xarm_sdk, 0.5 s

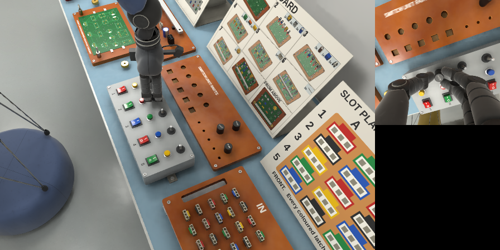R 623 -499 79, 0 0 -100, -49 -87 0, 14, tips 0 -18 177, 15 18 178, -15 18 178. Base. Camera 393 -1055 779, 30 48 -83, 85 -52 1
arm.set_servo_cartesian([622.9, -498.9, 78.7, -179.9, 0.3, -29.5])
arm.set_gripper_position(77)
arm.move_thumb(0.0, -18.5, 176.6)
arm.move_index(15.2, 18.1, 178.0)
arm.move_middle(-15.2, 17.5, 178.4)
base.move(0.0, 0.0, 0.0)

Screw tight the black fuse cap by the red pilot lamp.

arm.set_servo_cartesian([625.0, -500.7, 78.4, -180.0, 0.0, -73.4])
arm.set_gripper_position(0)
arm.move_thumb(0.0, -5.5, 172.1)
arm.move_index(15.2, 8.6, 175.0)
arm.move_middle(-15.2, 7.7, 174.5)
